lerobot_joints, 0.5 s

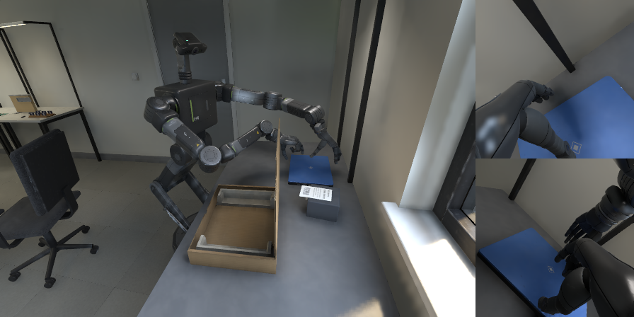R joints 56 2 -67 85 17 -61 41, 531 158 85, 25 16 -96, 80 53 29, 45, tips 15 5 124, 15 88 125, 6 44 74, -10 40 66, -21 39 59. L joints 81 20 -81 50 61 -70 53, 671 184 81, -19 -12 -97, -93 -31 22, 96, tips 15 12 123, 21 -106 124, 4 -106 125, -12 -107 122, -28 -104 102. Torso joints 289. Base. Camera 890 -864 611, -51 73 -45, 84 54 -7
{"right_j1.pos": 56.0, "right_j2.pos": 1.8, "right_j3.pos": -66.6, "right_j4.pos": 85.0, "right_j5.pos": 16.6, "right_j6.pos": -61.1, "right_j7.pos": 41.1, "right_grip.pos": 47, "right_thumb_x.pos": 15.2, "right_thumb_y.pos": 5.4, "right_thumb_z.pos": 124.3, "right_index_x.pos": 15.1, "right_index_y.pos": 88.1, "right_index_z.pos": 125.0, "right_middle_x.pos": 6.3, "right_middle_y.pos": 43.6, "right_middle_z.pos": 74.0, "right_ring_x.pos": -9.8, "right_ring_y.pos": 39.8, "right_ring_z.pos": 65.6, "right_little_x.pos": -20.9, "right_little_y.pos": 38.9, "right_little_z.pos": 59.3, "left_j1.pos": 81.4, "left_j2.pos": 20.4, "left_j3.pos": -80.6, "left_j4.pos": 50.5, "left_j5.pos": 61.0, "left_j6.pos": -69.7, "left_j7.pos": 52.8, "left_grip.pos": 100, "left_thumb_x.pos": 15.3, "left_thumb_y.pos": 12.2, "left_thumb_z.pos": 122.6, "left_index_x.pos": 21.1, "left_index_y.pos": -105.9, "left_index_z.pos": 124.2, "left_middle_x.pos": 4.1, "left_middle_y.pos": -106.1, "left_middle_z.pos": 125.5, "left_ring_x.pos": -12.3, "left_ring_y.pos": -106.5, "left_ring_z.pos": 122.0, "left_little_x.pos": -28.3, "left_little_y.pos": -104.1, "left_little_z.pos": 102.4, "t1.pos": 289.0, "forward.pos": 0.0, "left.pos": 0.0, "turn_left.pos": 0.0}

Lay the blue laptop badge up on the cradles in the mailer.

{"right_j1.pos": 55.1, "right_j2.pos": 2.1, "right_j3.pos": -67.8, "right_j4.pos": 83.8, "right_j5.pos": 15.6, "right_j6.pos": -59.1, "right_j7.pos": 41.9, "right_grip.pos": 48, "right_thumb_x.pos": 15.1, "right_thumb_y.pos": 5.1, "right_thumb_z.pos": 124.3, "right_index_x.pos": 15.1, "right_index_y.pos": 88.2, "right_index_z.pos": 125.0, "right_middle_x.pos": 6.3, "right_middle_y.pos": 43.5, "right_middle_z.pos": 73.8, "right_ring_x.pos": -9.8, "right_ring_y.pos": 39.7, "right_ring_z.pos": 65.6, "right_little_x.pos": -21.4, "right_little_y.pos": 38.8, "right_little_z.pos": 59.0, "left_j1.pos": 80.1, "left_j2.pos": 19.9, "left_j3.pos": -80.8, "left_j4.pos": 49.2, "left_j5.pos": 60.4, "left_j6.pos": -68.1, "left_j7.pos": 52.6, "left_grip.pos": 100, "left_thumb_x.pos": 15.3, "left_thumb_y.pos": 12.5, "left_thumb_z.pos": 123.6, "left_index_x.pos": 21.1, "left_index_y.pos": -106.0, "left_index_z.pos": 124.3, "left_middle_x.pos": 4.1, "left_middle_y.pos": -106.3, "left_middle_z.pos": 125.5, "left_ring_x.pos": -12.3, "left_ring_y.pos": -106.5, "left_ring_z.pos": 122.1, "left_little_x.pos": -28.0, "left_little_y.pos": -103.5, "left_little_z.pos": 103.3, "t1.pos": 288.2, "forward.pos": 0.0, "left.pos": 0.0, "turn_left.pos": 0.0}
